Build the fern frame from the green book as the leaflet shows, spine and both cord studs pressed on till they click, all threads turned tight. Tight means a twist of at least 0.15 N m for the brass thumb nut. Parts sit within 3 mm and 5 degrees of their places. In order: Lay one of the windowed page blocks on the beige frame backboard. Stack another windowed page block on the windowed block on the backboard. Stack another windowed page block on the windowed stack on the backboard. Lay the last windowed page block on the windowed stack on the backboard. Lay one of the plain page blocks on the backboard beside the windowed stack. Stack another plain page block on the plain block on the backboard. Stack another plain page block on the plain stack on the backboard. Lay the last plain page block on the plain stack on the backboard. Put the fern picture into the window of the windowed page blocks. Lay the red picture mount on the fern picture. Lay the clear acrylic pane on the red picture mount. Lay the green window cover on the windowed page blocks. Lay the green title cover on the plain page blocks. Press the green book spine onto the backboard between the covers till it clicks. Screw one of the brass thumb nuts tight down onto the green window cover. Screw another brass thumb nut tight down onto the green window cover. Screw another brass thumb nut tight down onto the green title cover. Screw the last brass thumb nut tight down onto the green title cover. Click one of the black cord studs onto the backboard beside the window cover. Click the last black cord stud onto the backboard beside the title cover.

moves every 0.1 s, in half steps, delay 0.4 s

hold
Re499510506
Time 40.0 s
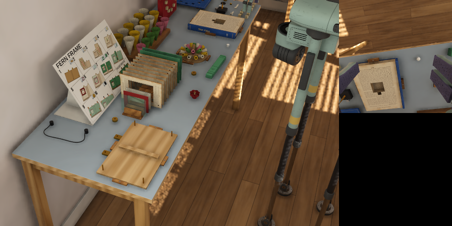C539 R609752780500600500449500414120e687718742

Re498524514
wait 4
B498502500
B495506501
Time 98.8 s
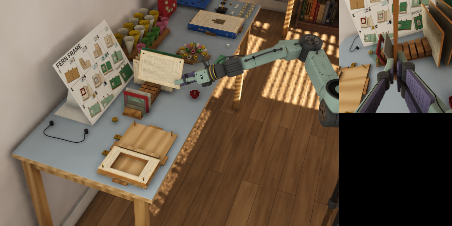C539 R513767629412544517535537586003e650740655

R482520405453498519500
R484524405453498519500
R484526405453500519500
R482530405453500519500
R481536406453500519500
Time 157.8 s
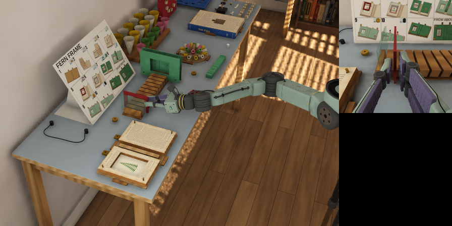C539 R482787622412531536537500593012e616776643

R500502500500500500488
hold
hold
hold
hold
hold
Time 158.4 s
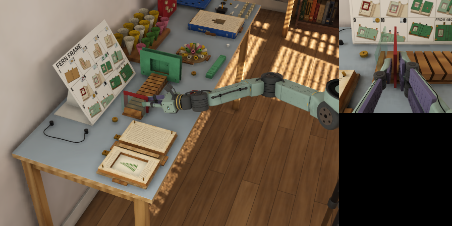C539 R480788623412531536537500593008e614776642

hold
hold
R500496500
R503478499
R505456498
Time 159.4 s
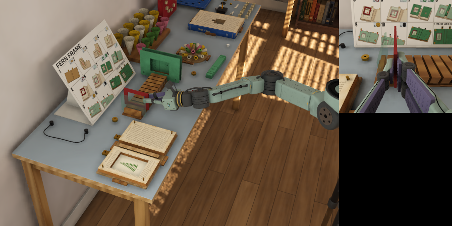C539 R481780622412531535537500593004e615771643

R536466486
R517484493
hold
hold
R500500500
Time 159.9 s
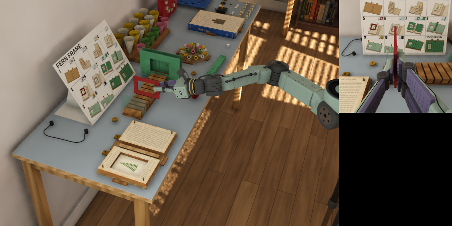C539 R493764617412531535537500593004e619764647

R499500497
R498500486491504500500
R495502473482506500500
R490502451469512500500
R488500437461516503500
R486502424454518504500
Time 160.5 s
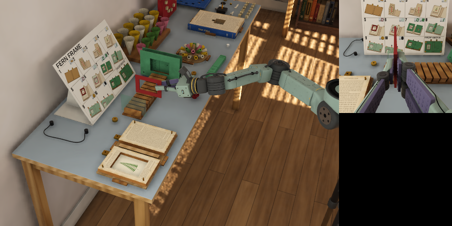C539 R494763617412531536538500593004e619763647

R486504422452518503500
R485504420450518502500
R485502417450518502500
R485502420450518502500
R485502420449518504500
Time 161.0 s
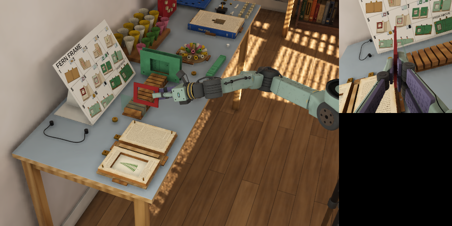C539 R491764600416542534549535580004e604769637

R485502420449518504500
R485502417449518504500
R485502420452518503500
R484502419450518502500e464512441
R486502424452518503500
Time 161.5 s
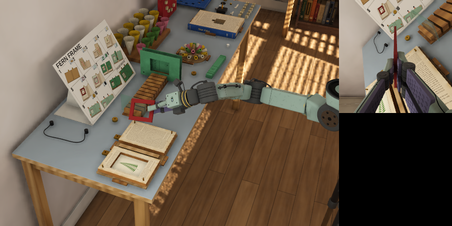C539 R487764578420554525559566547004e590774621

R487500430456516503500
R488502441465514503500
R490506455472510502500
R490512462474508503500
R490514466477508502500
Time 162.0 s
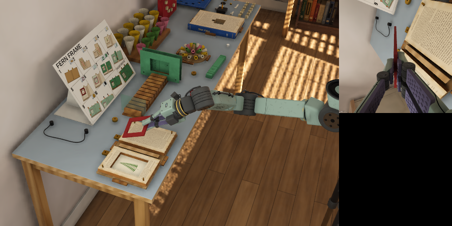C539 R483765560421560514561579508004e582777609

R489520468479508501500
R486526469479508501500
R484530468479508503500
R484532468479508503500
R486528473481506502500
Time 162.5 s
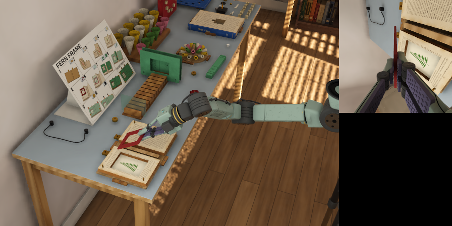C539 R480767548421561506560579483004e579782599

R489524477484504501500
R493514488
R498504495496502500500
R500500500
hold
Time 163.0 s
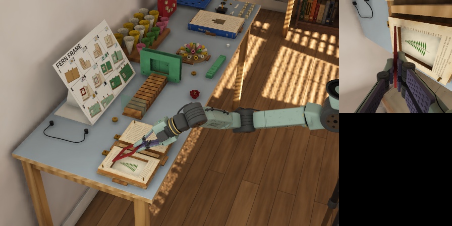C539 R476775541420561501557575465004e579788593

hold
hold
hold
R501504498
R499508497
R498510499
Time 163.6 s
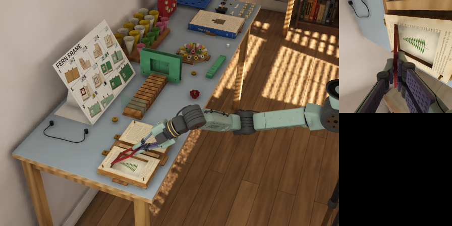C539 R476776540420560499556574462004e579789591

R499510502
R501510503501498498500
hold
R501504503503498499500
R498504504503496499500
R495506502506494496500
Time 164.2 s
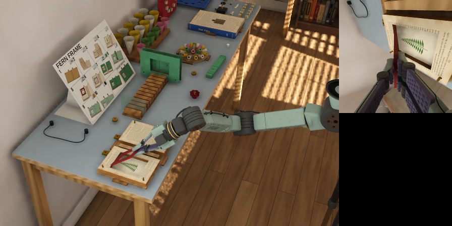C539 R476778540420560500556574462004e580790591

R492508503512488494500
R493508501513486495500
R495504502508492497500
R496502500
hold
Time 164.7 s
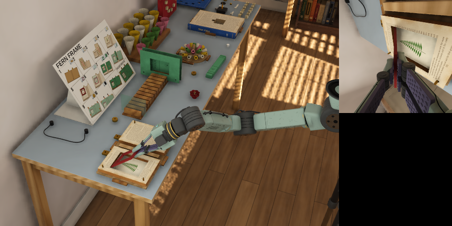C539 R475780540422562499559573466004e580790592

hold
hold
R500500500500500500516
hold
hold
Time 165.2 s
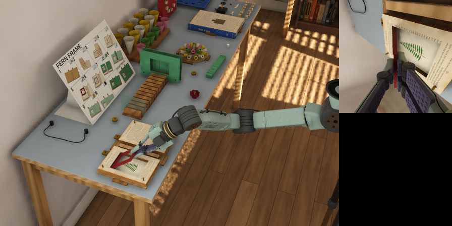C539 R474781540423564498562574474004e579788593

hold
hold
hold
R503500499
R512502494
R520504492
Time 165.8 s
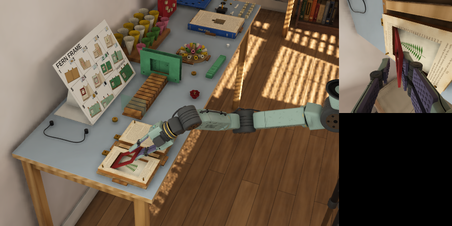C539 R474781540423564498562574474022e579788593

R525506490
R524512492
R517520493
R509526495
R505530498
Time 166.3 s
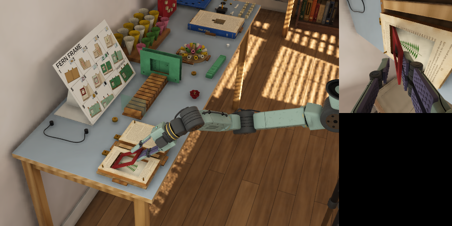C539 R477781539423564498562574474022e580790593

R503526499e508510506
R500516500
R500504500
R505500498
R509500495
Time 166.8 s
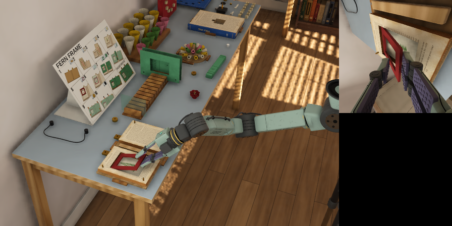C539 R480787538423564498562574474022e582794593

R513500495
R516500494
R516500494
R520496492500500500490
R528484493
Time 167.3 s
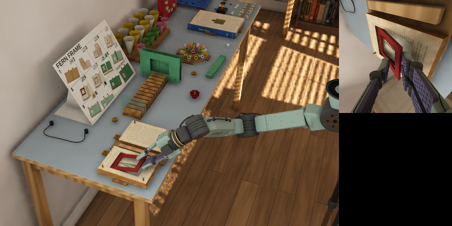C539 R481788537423564498562574474022e583795594

R538466494
R548448497
R551442496
R541452498
R528468498
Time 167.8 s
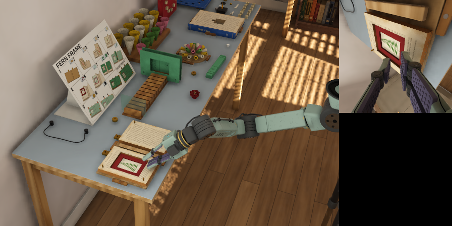C539 R488785535423564498562574474012e584796594

hold
R503496499
hold
hold
R506500512509498500500
